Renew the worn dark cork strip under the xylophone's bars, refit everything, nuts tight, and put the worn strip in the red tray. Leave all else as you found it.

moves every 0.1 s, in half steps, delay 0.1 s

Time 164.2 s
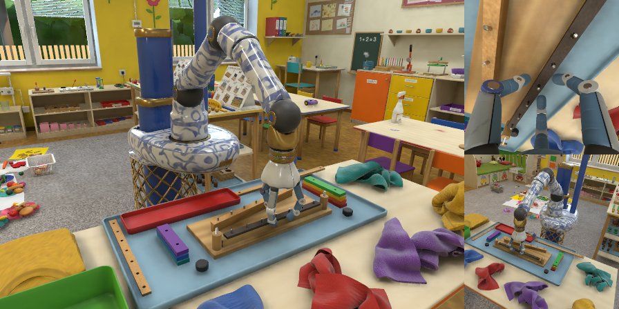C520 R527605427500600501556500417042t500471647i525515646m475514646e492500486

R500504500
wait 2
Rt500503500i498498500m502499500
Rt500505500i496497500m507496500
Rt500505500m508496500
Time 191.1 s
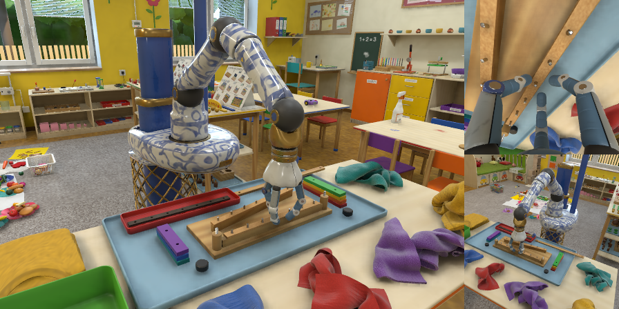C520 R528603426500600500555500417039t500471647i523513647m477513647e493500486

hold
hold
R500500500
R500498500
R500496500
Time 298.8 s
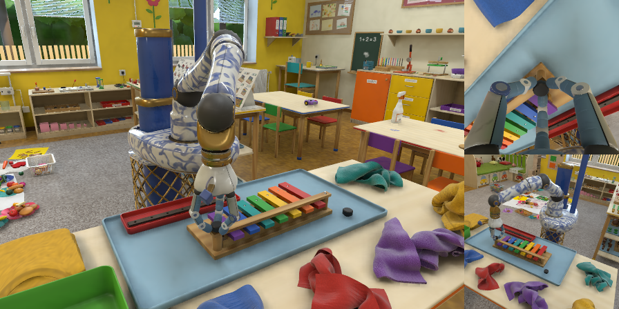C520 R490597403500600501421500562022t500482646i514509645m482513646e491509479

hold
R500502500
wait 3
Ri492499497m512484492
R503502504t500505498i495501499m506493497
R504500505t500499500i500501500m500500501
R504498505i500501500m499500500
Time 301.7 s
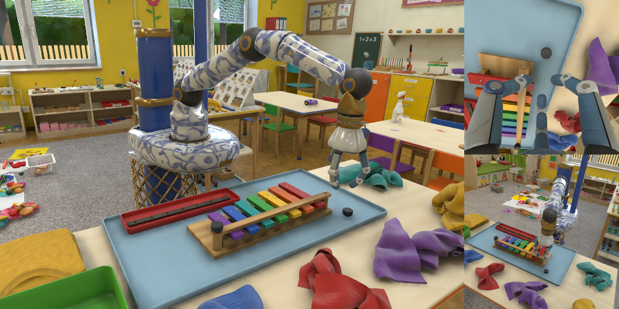C520 R574591446499600500539500408036t500474646i523513646m477513646e515510498

R532574516501428498500
R512560506501452498500
R504544502500478500500
R500524500
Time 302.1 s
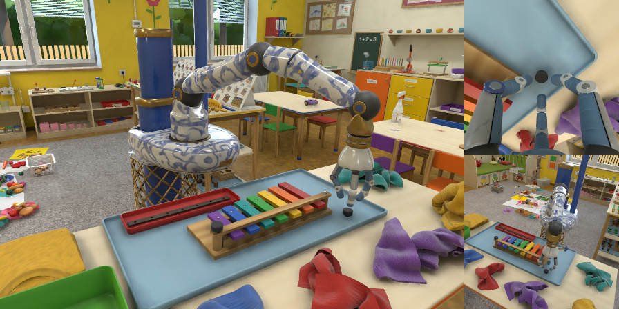C520 R578604449499600500570501429036t500474646i523513646m477513646e518517496

hold
hold
hold
R500506500
R498510499
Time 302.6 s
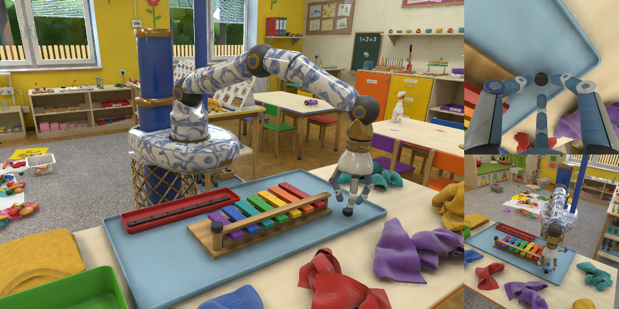C520 R578605449499600500570501429036t500474646i523513646m477513646e518518496

R498512499
R498512499
R499514502
R499514502
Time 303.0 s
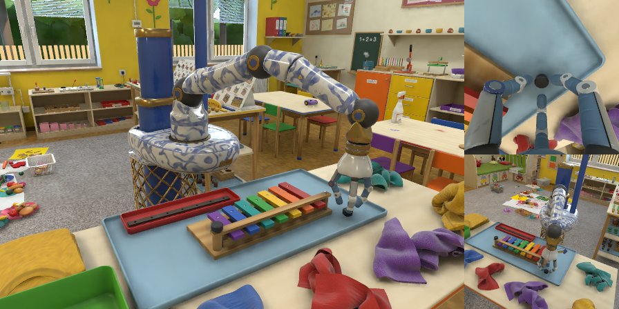C520 R578607449499600500570501429036t500474646i523513646m477513646e518519496

R500514500
R501512498
R500512500
R500514500
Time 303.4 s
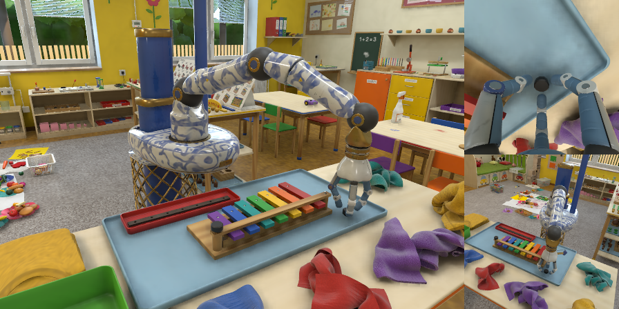C520 R578610449499600500570501429036t500474646i523513646m477513646e519520495

R500512500
R500508500
hold
hold
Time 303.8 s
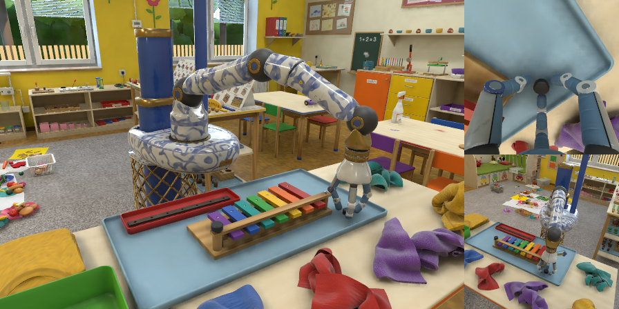C520 R578611449499600500570501429036t500474646i523513646m477513646e519521495

hold
Rt500504500i496498500m504497500
hold
Rt500504500
Rt500504500i496498500m504498500
Rt500504500i496498500m504498500
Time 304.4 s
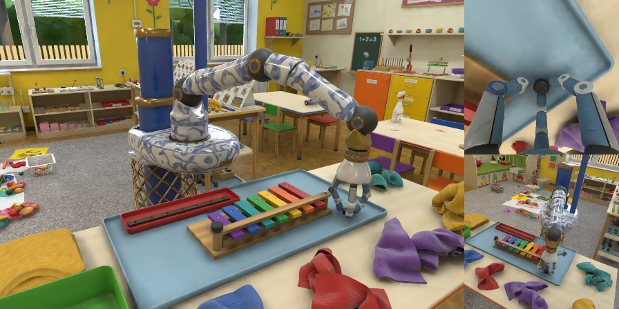C520 R578611449499600500570501429028t500478646i519511646m481511647e519521495

Rt500502500i499499500m501499500
Rt500502499i497498498m504498498
Rt500504497i494496496m507496496
R498500499t500504498i494496497
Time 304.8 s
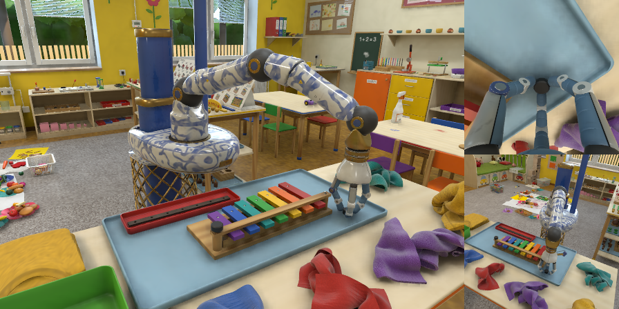C520 R578611449499600500570501429024t500480646i517510646m483510646e519521495

R498496499t500506498i493496498m507496497
R500490500
R500484500
R500478500i493497497
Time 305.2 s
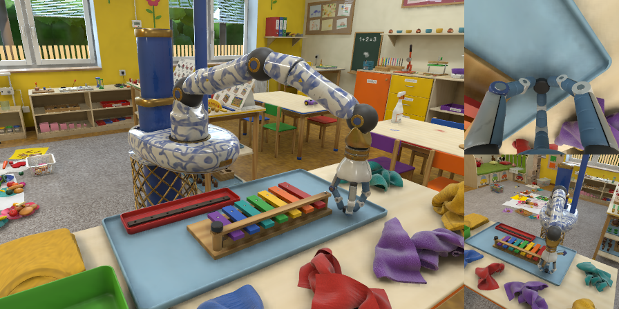C520 R578609449499600500570501429024t500480646i517510647m483510646e519519496

R500474500500498500500
R499470502500482500500
R497466501500458500500
R496460500500438500500
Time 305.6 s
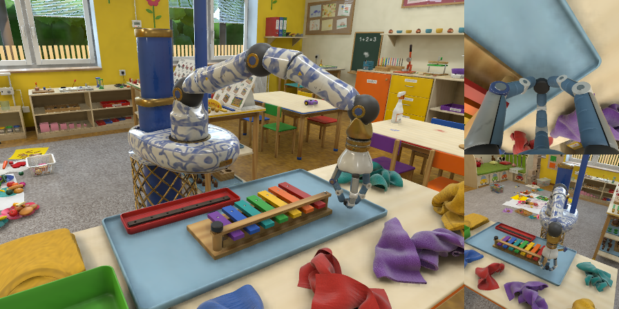C520 R578602449500600500580500440023t500481646i517510646m483510646e517516496

R493454501500426500500
R488452501502416501500
R486452502502410501500
R478456504502404501500
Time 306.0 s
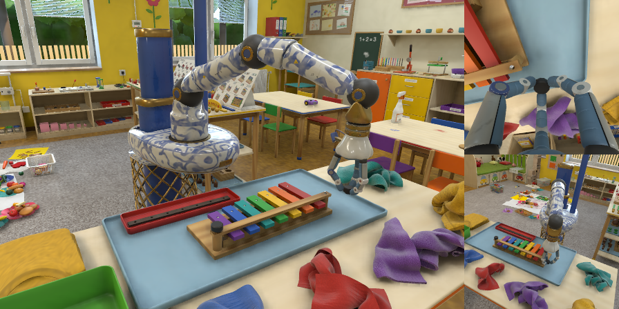C520 R576592449500600500600500496023t500481646i517510646m483510646e512510495

R470462507500400500500
R462476508500402500500
R460492509502402501500
R461502507502406501500
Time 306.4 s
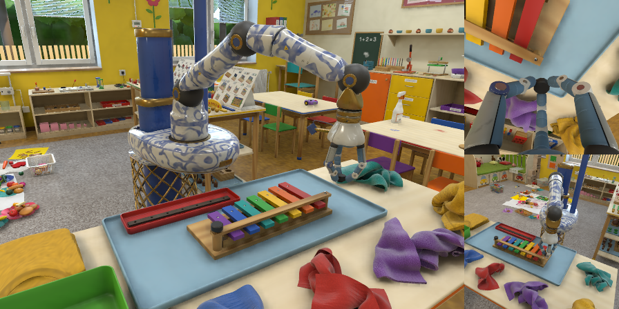C520 R568586451500600500577500564023t500481646i517510646m483510646e504501494

R466508505502410501500
R473512504500420500500
R479516505500432500500
R485516503500452500500
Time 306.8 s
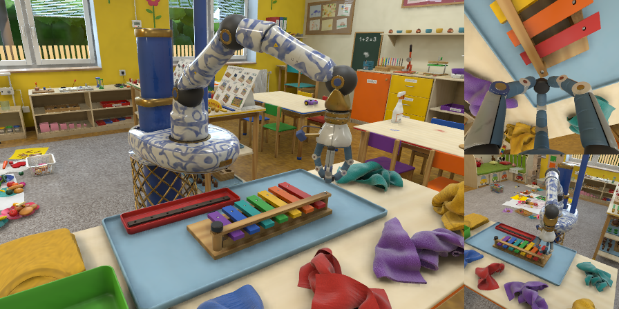C520 R562588452500600500527500596023t500481646i517510646m483510646e498498491

R493514501500474500500
R497510501502490501500
hold
R500502500500500500500
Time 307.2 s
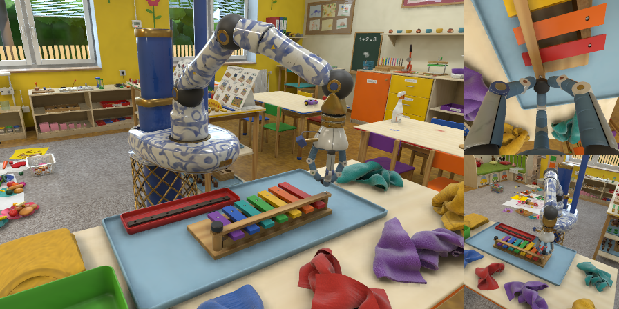C520 R561590452500600500515500599023t500481646i517510646m483510646e497498490

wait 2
R500506500
R501510498
R503514499
R503514499
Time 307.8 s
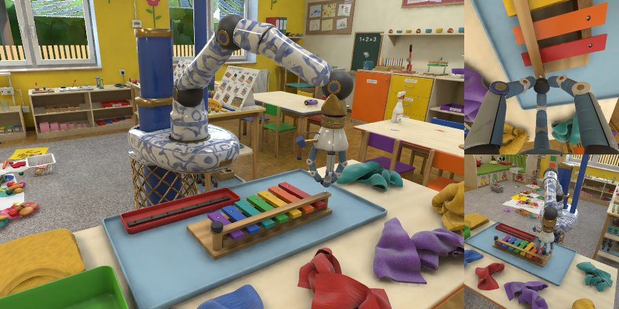C520 R562591452500600500515500599023t500481646i517510646m483510646e497499490

R503514499
R501512498
R500512500
R500514500
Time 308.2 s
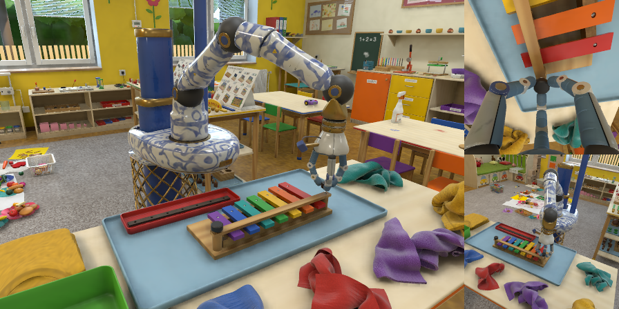C520 R562593451500600500515500599023t500481646i517510646m483510646e498500489

R500514500
R500514500
R500512500t500505498i492495496m506496498
R500500500
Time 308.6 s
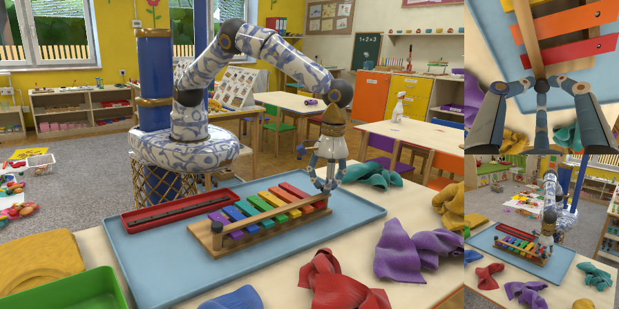C520 R562595451500600500515500599023t500481646i517510646m484509646e498501489

R500500500
hold
hold
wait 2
R502492501
